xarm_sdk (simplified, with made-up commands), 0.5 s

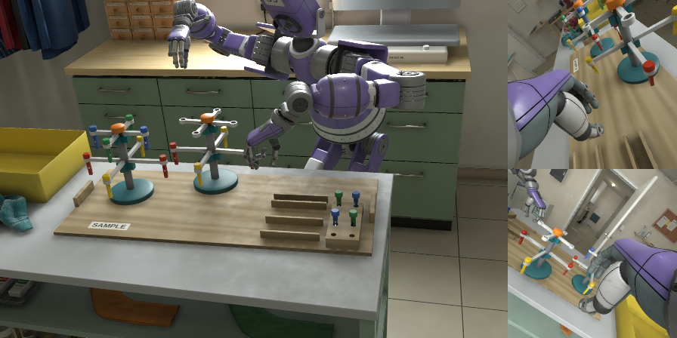R 354 -323 305, 31 22 -93, 76 53 38, 46, tips 15 16 124, 24 77 125, 6 77 125, -10 40 66. L 515 199 163, -2 -2 -100, -65 76 -1, 27, tips 15 -26 124, 23 -68 125, 6 -67 125, -10 -40 66. Base. Camera 1511 1238 934, -59 -65 -48, -70 71 -9
right.set_servo_cartesian([354.2, -322.9, 305.2, 157.8, -0.1, 125.0])
right.set_gripper_position(407)
right.move_thumb(14.8, 16.2, 124.1)
right.move_index(24.1, 77.2, 125.1)
right.move_middle(6.3, 77.0, 125.0)
right.move_ring(-9.8, 40.2, 65.8)
left.set_servo_cartesian([514.9, 198.6, 162.8, -179.7, -1.5, -139.6])
left.set_gripper_position(240)
left.move_thumb(15.1, -25.7, 124.3)
left.move_index(23.3, -68.1, 125.2)
left.move_middle(6.0, -67.4, 125.4)
left.move_ring(-9.6, -40.3, 65.5)
base.move(0.0, 0.0, 0.0)

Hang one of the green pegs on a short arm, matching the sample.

right.set_servo_cartesian([353.9, -322.7, 305.2, 157.9, 0.0, 125.0])
right.set_gripper_position(404)
right.move_thumb(14.4, 16.0, 124.0)
right.move_index(24.1, 77.6, 125.2)
right.move_middle(6.3, 76.9, 125.0)
right.move_ring(-9.8, 40.1, 65.4)
left.set_servo_cartesian([453.0, 308.6, 137.3, -180.2, -0.4, -148.2])
left.set_gripper_position(238)
left.move_thumb(15.2, -25.2, 124.3)
left.move_index(23.4, -68.0, 125.2)
left.move_middle(6.1, -66.7, 125.4)
left.move_ring(-9.6, -40.3, 65.7)
base.move(-0.1, 0.2, 0.0)
